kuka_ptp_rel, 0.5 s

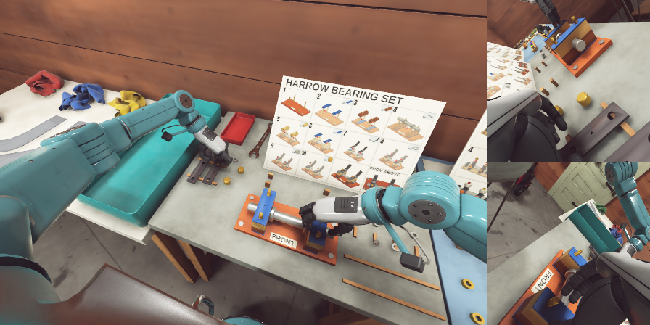R joints 61 42 -73 116 75 -57 -26, 384 -64 97, 9 2 -100, -1 100 2, 36, tips 15 21 124, 21 72 125, 4 72 125. L joints 62 38 -61 51 103 -76 -89, 530 284 25, 0 0 -100, 0 100 0, 23, tips 16 -20 106, 17 -73 107, 6 -43 74. Torso joints 351. Base. Camera 127 28 564, 61 24 -75, 36 -93 0

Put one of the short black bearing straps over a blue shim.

R: PTP_REL {A1 1.47, A2 0.12, A3 1.12, A4 1.00, A5 1.42, A6 -1.64, A7 1.01}
R: GRIP(45.9)
R: SET_thumb({thumb_x 0.0, thumb_y -3.5, thumb_z 0.0})
R: SET_index({index_x 0.0, index_y 3.6, index_z 0.0})
R: SET_middle({middle_x 0.0, middle_y 6.0, middle_z 0.1})
L: PTP_REL {A1 -0.61, A2 -2.28, A3 0.21, A4 -4.56, A5 -0.18, A6 0.30, A7 -3.12}
L: GRIP(23.1)
